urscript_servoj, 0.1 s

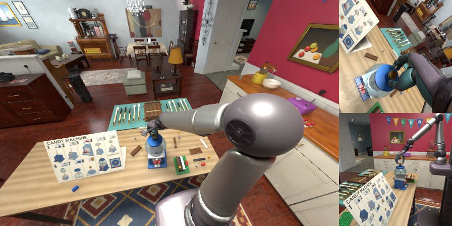R joints 25 10 42 121 4 15 -17, 464 146 293, 0 0 -100, 88 47 0, 38, tips 15 20 125, 24 73 126, 6 74 125, -10 40 66, -21 40 59. Torso joints 754. Base. Camera 24 137 853, 73 -15 -66, -20 -98 0
servoj([0.4294, 0.1807, 0.7322, 2.1130, 0.0743, 0.2655, -0.2979])
rq_move(154)
set_thumb([0.015, 0.020, 0.125])
set_index([0.024, 0.073, 0.126])
set_middle([0.006, 0.074, 0.125])
set_ring([-0.010, 0.040, 0.066])
set_little([-0.021, 0.040, 0.059])
set_torso([0.754])
set_base([0.000, 0.000, 0.0000])

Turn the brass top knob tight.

servoj([0.5307, 0.0637, 0.7930, 2.0702, 0.2142, 0.4061, -0.3853])
rq_move(126)
set_thumb([0.015, 0.011, 0.125])
set_index([0.024, 0.082, 0.126])
set_middle([0.007, 0.082, 0.126])
set_little([-0.021, 0.040, 0.060])
set_base([0.000, 0.000, -0.0001])
